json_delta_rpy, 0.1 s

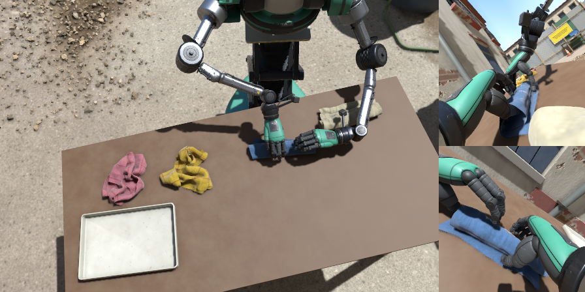R 552 -17 825, 24 13 -96, 96 8 25, 62, tips 15 8 124, 21 85 125, 4 86 125, -13 86 122, -27 88 109. L 545 64 845, 11 -77 -63, -10 62 -78, 40, tips 15 -19 125, 21 -74 125, 4 -74 125, -13 -75 122, -28 -77 109. Base. Camera 1152 -166 2154, -42 -7 -91, 0 100 -7

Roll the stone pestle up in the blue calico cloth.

{"right": {"grip": 0.67}, "left": {"position": {"x": -0.4, "y": 1.3, "z": 0.2}, "thumb": {"thumb_x": 0.0, "thumb_y": 0.5, "thumb_z": -1.1}}}
